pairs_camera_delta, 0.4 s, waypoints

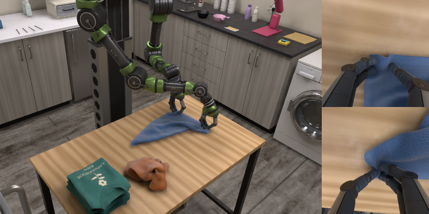R 264 110 1678, -1 80 60, -84 -34 43, 0, tips 0 -2 144, 12 14 145, -12 11 148. L 87 17 1802, -9 84 54, 72 43 -55, 24, tips 0 37 145, 12 -4 146, -12 -4 146. Base. Camera 1851, 5 -83 -56

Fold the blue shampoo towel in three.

R: position x=+0 y=+1 z=+0 rotation rx=-0.1 ry=+0.0 rz=+0.0 thumb thumb_x=+0 thumb_y=+14 thumb_z=-8 index index_x=+0 index_y=-8 index_z=-3 middle middle_x=+0 middle_y=-17 middle_z=-7 | L: position x=+0 y=+2 z=+2 rotation rx=+0.2 ry=-0.1 rz=+0.1 grip=-24 thumb thumb_x=+0 thumb_y=-28 thumb_z=-7 index index_x=+0 index_y=+18 index_z=-9 middle middle_x=+0 middle_y=+19 middle_z=-9 | base forward=+0 left=+0 turn_left=+0.0
